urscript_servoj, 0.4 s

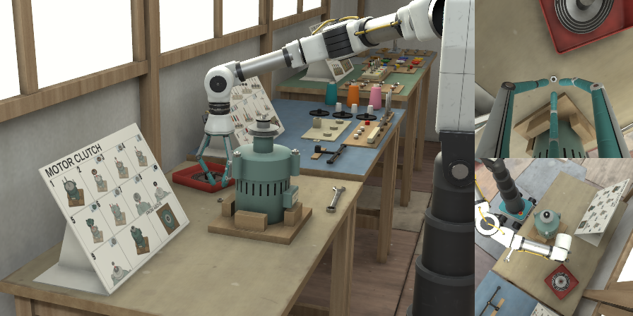R joints 71 41 -88 54 -96 72 -5, 636 -317 61, -1 1 -100, -95 -32 1, 25, tips 0 -19 200, 16 10 199, -16 10 199. Torso joints 407. Base. Camera 59 1417 696, 28 -91 -29, -96 -29 1
servoj([1.2322, 0.7120, -1.5380, 0.9436, -1.6693, 1.2623, -0.0798])
rq_move(218)
set_thumb([0.000, -0.019, 0.200])
set_index([0.016, 0.010, 0.199])
set_middle([-0.016, 0.010, 0.199])
set_torso([0.407])
set_base([0.000, 0.000, 0.0000])

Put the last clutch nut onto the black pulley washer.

servoj([1.1852, 0.6806, -1.5397, 0.8875, -1.6789, 1.2009, -0.0972])
